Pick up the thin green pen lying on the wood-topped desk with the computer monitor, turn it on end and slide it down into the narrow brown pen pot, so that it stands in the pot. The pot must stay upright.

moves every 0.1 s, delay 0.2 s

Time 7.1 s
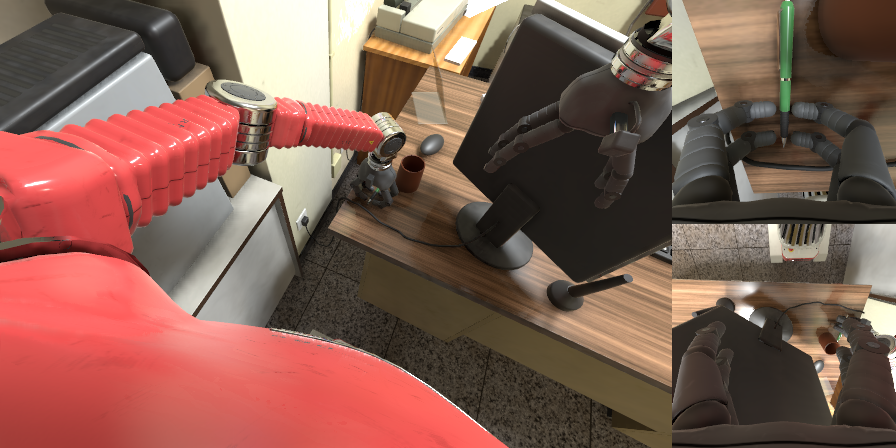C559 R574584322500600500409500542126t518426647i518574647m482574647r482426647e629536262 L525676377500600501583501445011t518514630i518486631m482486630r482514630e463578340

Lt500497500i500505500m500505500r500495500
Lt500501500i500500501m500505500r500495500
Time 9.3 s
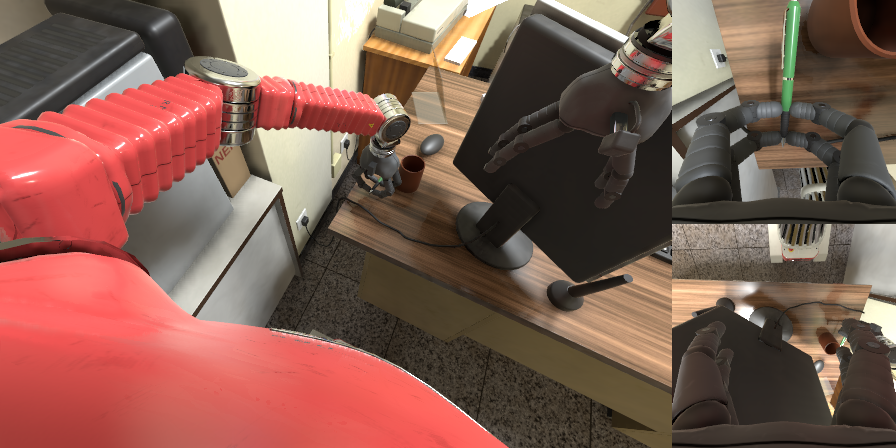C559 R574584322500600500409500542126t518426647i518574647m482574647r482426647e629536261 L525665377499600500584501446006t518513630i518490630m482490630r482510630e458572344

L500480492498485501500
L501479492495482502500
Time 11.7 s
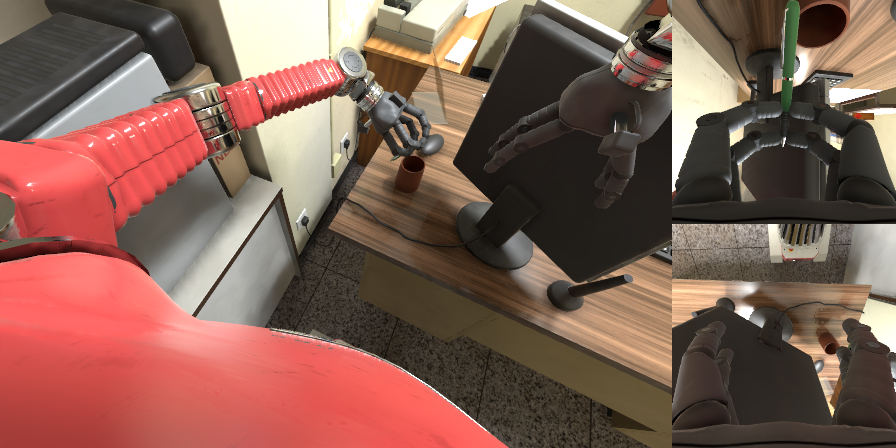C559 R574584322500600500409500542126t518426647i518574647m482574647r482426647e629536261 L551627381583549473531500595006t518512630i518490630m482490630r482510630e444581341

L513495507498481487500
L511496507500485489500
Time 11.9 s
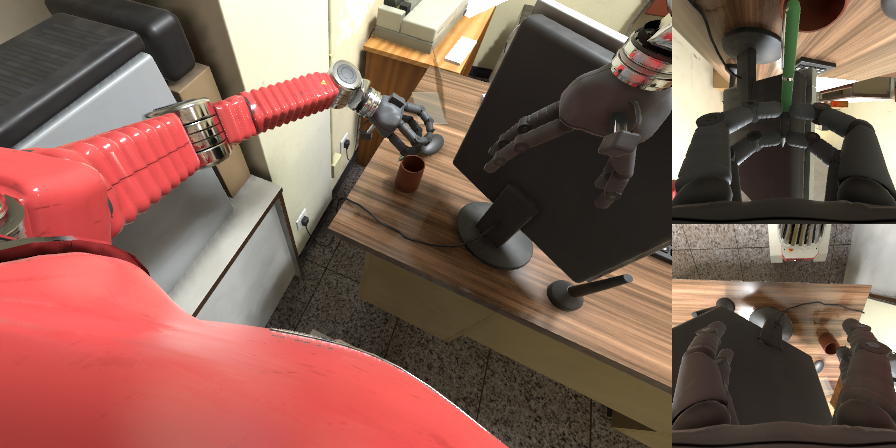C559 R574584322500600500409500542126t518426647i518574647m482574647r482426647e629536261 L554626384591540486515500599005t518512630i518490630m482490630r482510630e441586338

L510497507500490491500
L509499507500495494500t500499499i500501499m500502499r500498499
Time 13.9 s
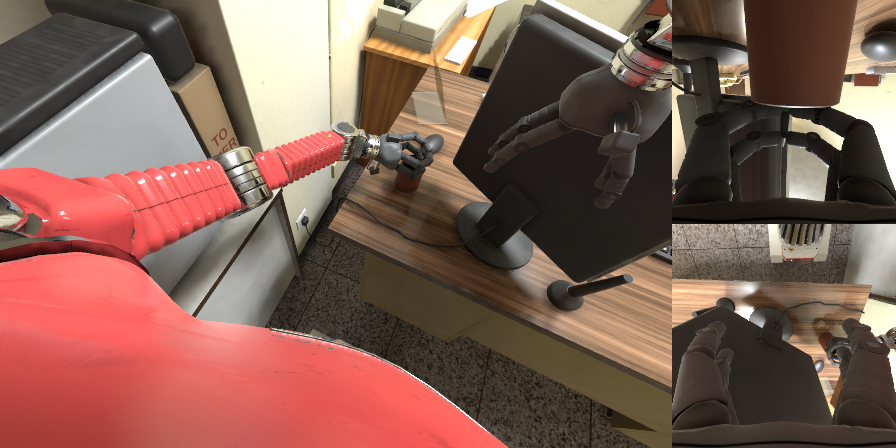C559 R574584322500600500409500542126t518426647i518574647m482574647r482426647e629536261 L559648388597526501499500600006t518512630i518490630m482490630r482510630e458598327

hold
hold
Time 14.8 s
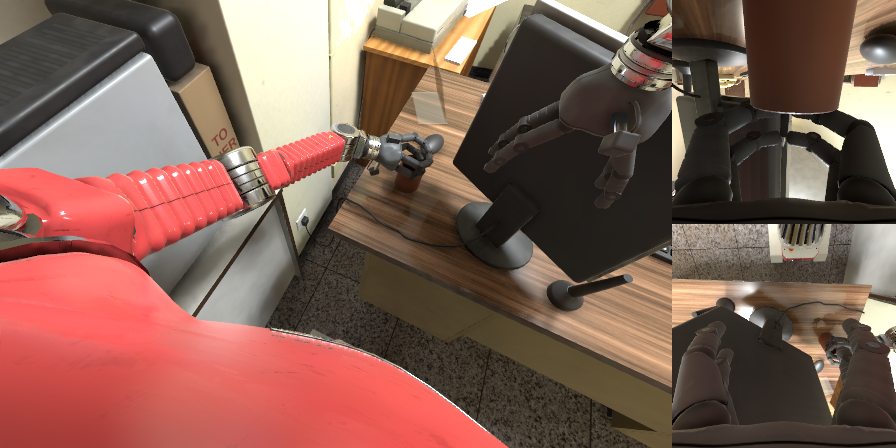C559 R574584322500600500409500542126t518426647i518574647m482574647r482426647e629536261 L560648388596526501499500600008t518513630i518489630m482489630r482511630e458598327

L489488500t500506500i500492500m500492500r500508500
L481481500t500509500i500489500m500489500r500511500
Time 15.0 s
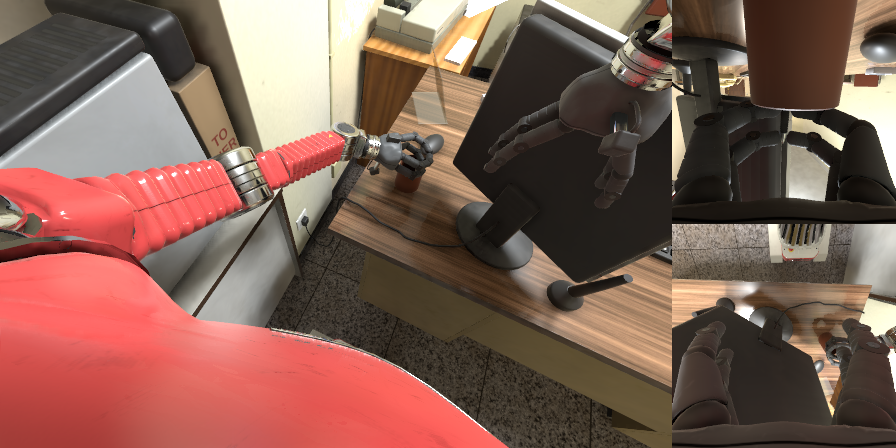C559 R574584322500600500409500542126t518426647i518574647m482574647r482426647e629536261 L559648388596526501499500600010t518514630i518489630m482489630r482511630e456598327

L476474499t500511502i500487500m500487500r500513500
L474472498t500512502i500487500m500487500r500513500
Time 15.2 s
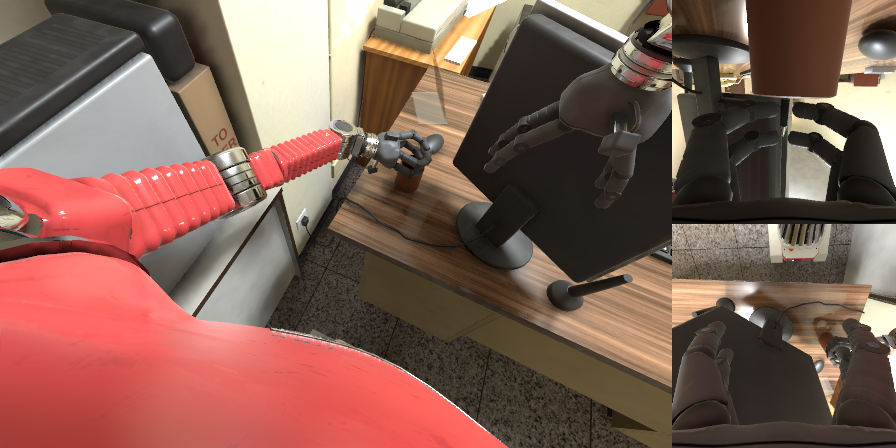C559 R574584322500600500409500542126t518426647i518574647m482574647r482426647e629536261 L556645388596526501499500600017t518518630i518485630m482485630r482515630e449598328

L473472498t500508500i500490500m500490500r500510500
L478476499
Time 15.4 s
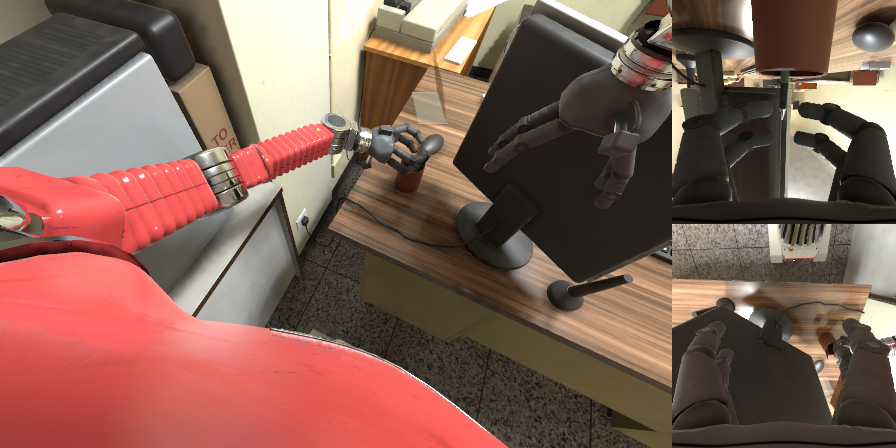C559 R574584322500600500409500542126t518426647i518574647m482574647r482426647e629536261 L551639388596527501499500600032t518525631i518477630m482477630r482523630e440598329

L485483499
L492490499t500501500
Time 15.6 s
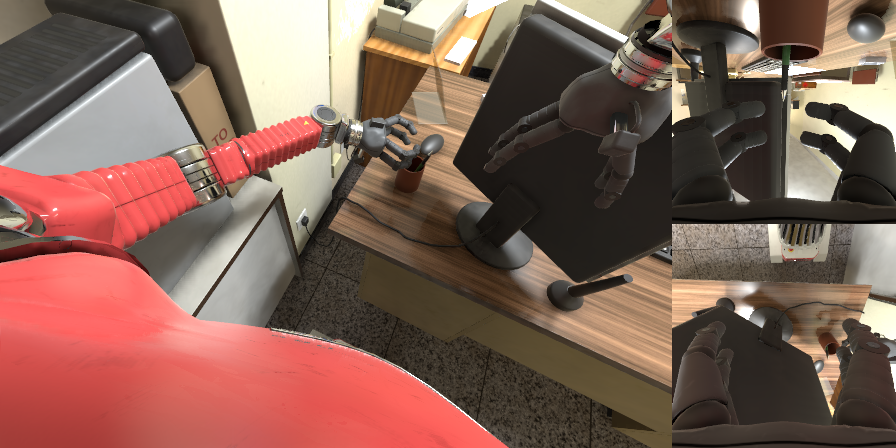C559 R574584322500600500409500542126t518426647i518574647m482574647r482426647e629536262 L545633388596527502498500600044t518531631i518470630m482470630r482530630e433596329

hold
hold
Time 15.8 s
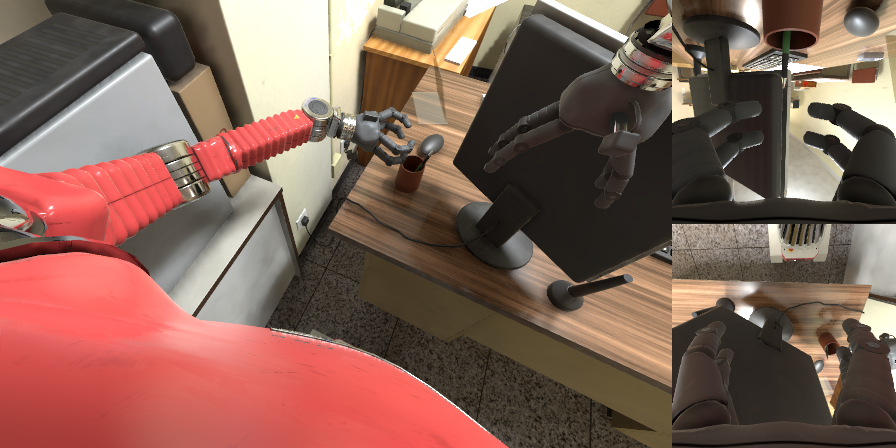C559 R574584322500600500409500542126t518426647i518574647m482574647r482426647e629536262 L543631388596527501498500600046t518531630i518469630m482469630r482531630e430595329

hold
hold
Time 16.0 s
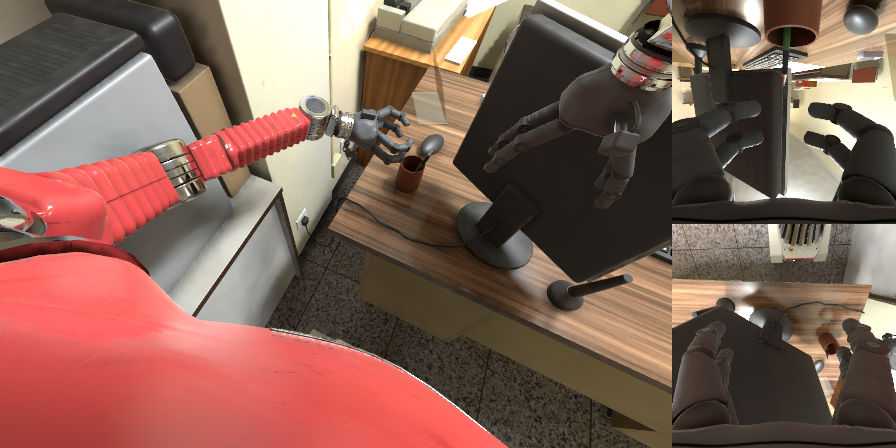C559 R574584322500600500409500542126t518426647i518574647m482574647r482426647e629536262 L543631388596526501499500600046t518532631i518469630m482469630r482531630e430595329

hold
hold
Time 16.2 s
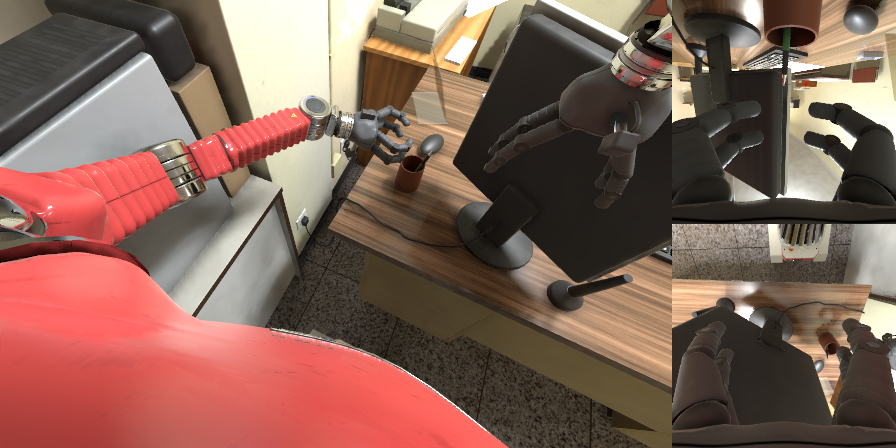C559 R574584322500600500409500542126t518426647i518574647m482574647r482426647e629536262 L543631388596526501499500600046t518532631i518469630m482469630r482531630e430595329

hold
hold
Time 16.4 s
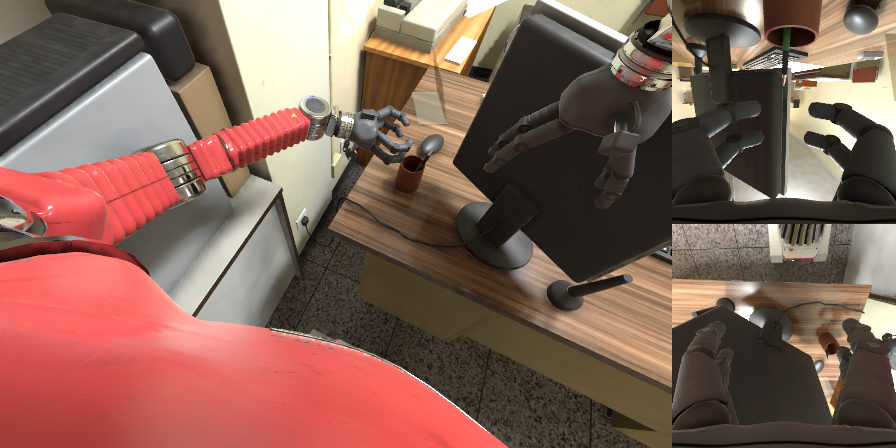C559 R574584322500600500409500542126t518426647i518574647m482574647r482426647e629536262 L543631388596526501499500600046t518532631i518469630m482469630r482531630e430595329

hold
hold
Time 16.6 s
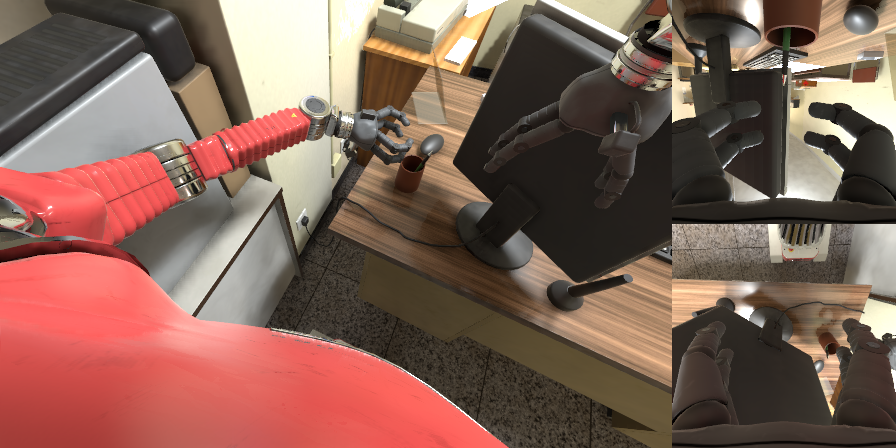C559 R574584322500600500409500542126t518426647i518574647m482574647r482426647e629536262 L543631388596526501499500600046t518532631i518469630m482469630r482531630e430595329

done
